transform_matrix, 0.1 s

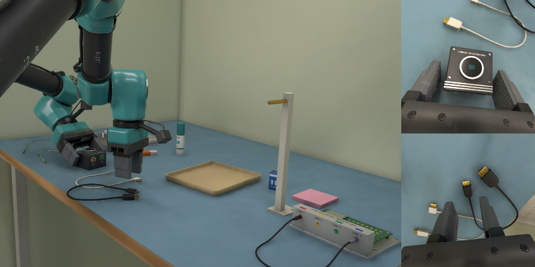R 675 -2 853, -1 0 -100, -99 -10 1, 35. L 784 217 828, -15 -81 -57, -98 19 -1, 78. Camera -148 -613 1173, 87 45 -22, 47 -88 4
right matrix: 0.102 -0.995 -0.005 0.675 -0.995 -0.102 -0.003 -0.002 0.002 0.005 -1.000 0.853; gripper: 0.035
left matrix: -0.113 -0.982 -0.150 0.784 -0.559 0.188 -0.807 0.217 0.821 -0.007 -0.571 0.828; gripper: 0.078

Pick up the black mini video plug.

right matrix: 0.103 -0.995 -0.006 0.675 -0.995 -0.103 -0.003 -0.002 0.002 0.006 -1.000 0.845; gripper: 0.027
left matrix: -0.108 -0.984 -0.143 0.784 -0.560 0.180 -0.809 0.220 0.821 -0.007 -0.571 0.828; gripper: 0.075
